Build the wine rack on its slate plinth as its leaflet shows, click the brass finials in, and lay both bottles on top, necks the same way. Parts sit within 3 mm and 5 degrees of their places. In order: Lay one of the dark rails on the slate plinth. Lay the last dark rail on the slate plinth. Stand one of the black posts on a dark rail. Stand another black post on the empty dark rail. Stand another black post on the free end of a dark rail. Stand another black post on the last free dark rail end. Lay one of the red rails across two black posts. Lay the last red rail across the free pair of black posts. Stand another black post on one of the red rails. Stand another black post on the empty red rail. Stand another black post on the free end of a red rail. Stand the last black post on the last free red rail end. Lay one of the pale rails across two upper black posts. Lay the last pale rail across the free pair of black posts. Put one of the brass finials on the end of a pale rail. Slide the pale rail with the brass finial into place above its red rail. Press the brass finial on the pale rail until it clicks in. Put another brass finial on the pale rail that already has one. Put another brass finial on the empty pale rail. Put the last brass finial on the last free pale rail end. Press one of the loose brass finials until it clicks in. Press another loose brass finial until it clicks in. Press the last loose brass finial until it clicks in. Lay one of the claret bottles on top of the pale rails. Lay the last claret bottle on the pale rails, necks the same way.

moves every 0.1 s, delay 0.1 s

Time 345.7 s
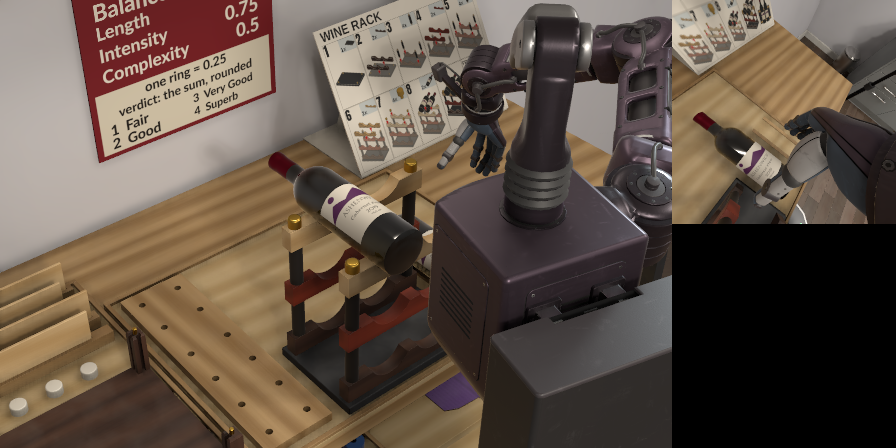C538 R549752609457589484565543563080t513489603i517590604m503590605r489590602l477586587e602676563

R499557498500501501500e488533504
R499549499
R499541499
R499530498
R499519498
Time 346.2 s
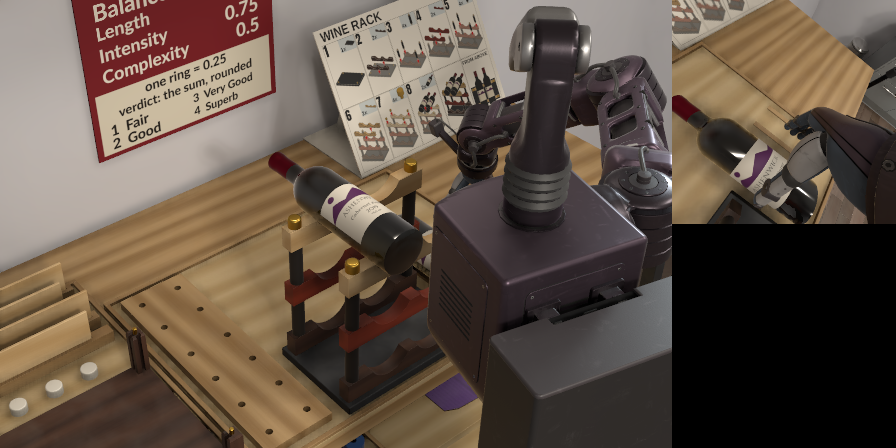C538 R548775609456588484565544562080t513489603i517590604m503590605r489590602l477586587e597690564

R500509498
hold
R500500499
hold
hold
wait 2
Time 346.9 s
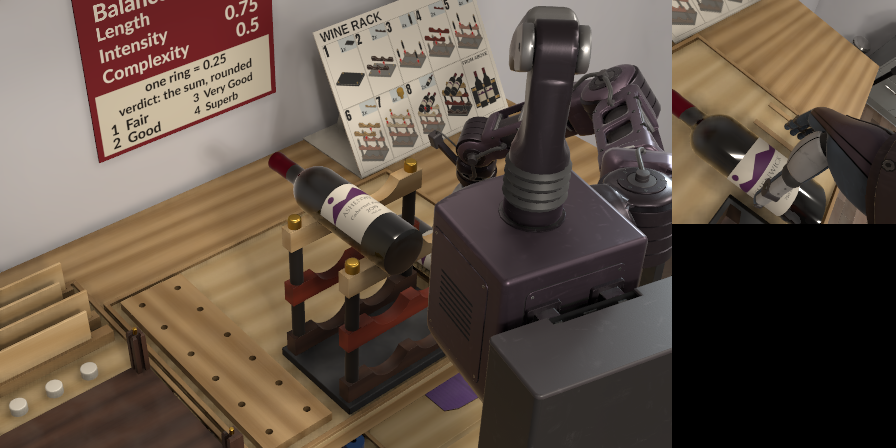C538 R548778609456588484565544562080t513489603i517590604m503590605r489590602l477586587e596692564

hold
R496504498
R492509497501499499500
R487518495
R485523494
R486525494
R488522495t500505501i500493501m500495499r500495500l500496502
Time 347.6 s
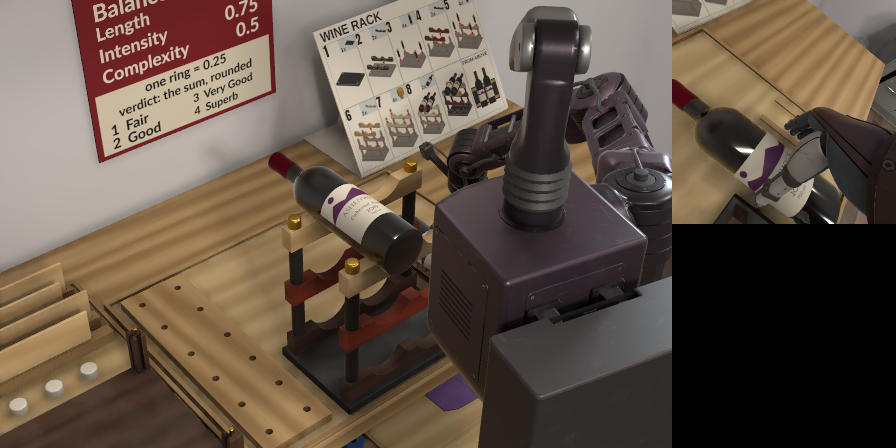C538 R544785607456589484565543563080t513489603i517590604m503590605r489590602l477586587e590698564

R491515496i500492501m500495500
R494510497t500507501i500493501m500495500l500495502
R497505498t500507500i500494500m500494500r500496500l499495502
Rt500506500i500499500r500496500l499495502
Rt500501500m500495500r500496500l499499500
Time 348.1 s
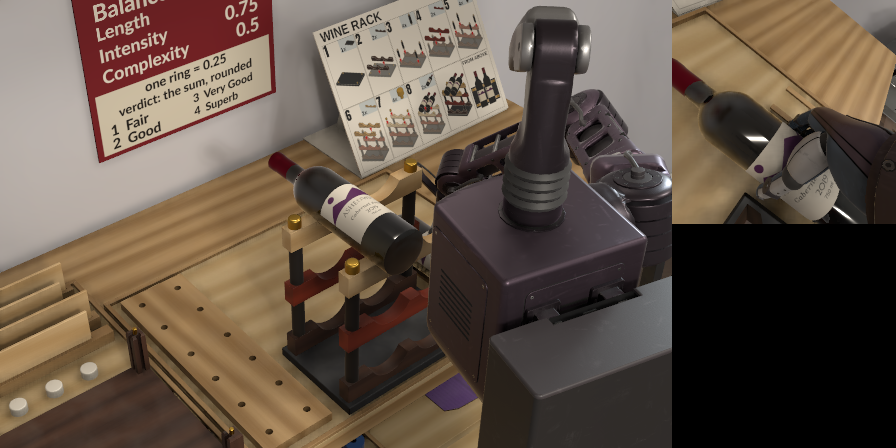C538 R541792606457589484565543563072t513497604i517581605m503582605r489584602l478578591e586701564

Ri500501500m500495500r500496500
Rm500499500r500496500
Rt500517501i500491501m500497500r500494500l499499500
Rt501532499i500484501m500494500l499498501
Rt502542495i500479501m500490500r500496500
Ri500480500m500489499r500495500l500497501
